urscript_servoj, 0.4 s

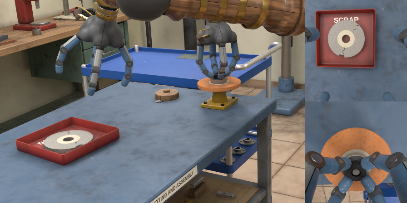R joints 15 95 -93 93 95 -86 103, 656 80 115, 0 0 -100, 90 -44 0, 31, tips 0 -26 177, 26 -1 177, 1 25 176, -25 2 177. L joints 83 103 -87 111 -95 77 1, 652 562 215, 31 17 -93, 84 -52 18, 169, tips 0 94 179, 95 0 179, 0 -94 179, -94 0 179. Torso joints 249. Camera -636 1204 585, 80 -52 -31, -57 -82 -8
servoj([0.2597, 1.6577, -1.6284, 1.6169, 1.6544, -1.5096, 1.8028]) # right
rq_move(214) # right
set_thumb([0.000, -0.026, 0.177]) # right
set_index([0.026, -0.001, 0.177]) # right
set_middle([0.001, 0.025, 0.176]) # right
set_ring([-0.025, 0.002, 0.177]) # right
servoj([1.4496, 1.7928, -1.5204, 1.9374, -1.6641, 1.3417, 0.0097]) # left
rq_move(35) # left
set_thumb([0.000, 0.094, 0.179]) # left
set_index([0.095, 0.000, 0.179]) # left
set_middle([0.000, -0.094, 0.179]) # left
set_ring([-0.094, 0.000, 0.179]) # left
set_torso([0.249])

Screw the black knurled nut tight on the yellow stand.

servoj([0.2594, 1.6767, -1.6441, 1.6193, 1.6702, -1.4912, 2.2430]) # right
rq_move(234) # right
set_thumb([0.000, -0.007, 0.166]) # right
set_index([-0.004, 0.002, 0.158]) # right
set_middle([-0.002, -0.002, 0.159]) # right
set_ring([0.004, -0.003, 0.158]) # right
servoj([1.4498, 1.7931, -1.5196, 1.9367, -1.6630, 1.3421, 0.0085]) # left
rq_move(34) # left
set_thumb([0.000, 0.095, 0.179]) # left
set_middle([0.000, -0.095, 0.179]) # left
set_ring([-0.095, 0.000, 0.180]) # left
set_torso([0.248])
